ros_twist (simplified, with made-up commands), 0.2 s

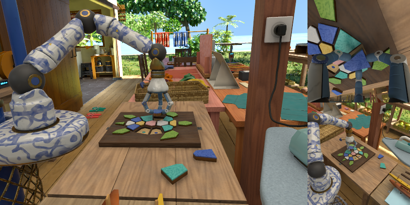R 508 157 44, -1 -12 -99, 91 41 -6, 40, tips 0 -28 133, 23 14 132, -24 14 133. Base. Camera 578 -705 348, -10 95 -28, 100 9 -4

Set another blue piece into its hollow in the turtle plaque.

twist: {linear: {x: 0.000, y: 0.001, z: -0.013}, angular: {x: 0.00, y: 0.00, z: 0.00}}
gripper: {position: 0.025}
thumb: {thumb_x: 0.000, thumb_y: 0.000, thumb_z: 0.000}
index: {index_x: 0.000, index_y: 0.000, index_z: 0.000}
middle: {middle_x: 0.000, middle_y: 0.000, middle_z: 0.000}
cmd_vel: {linear: {x: 0.000, y: 0.000}, angular: {z: 0.00}}
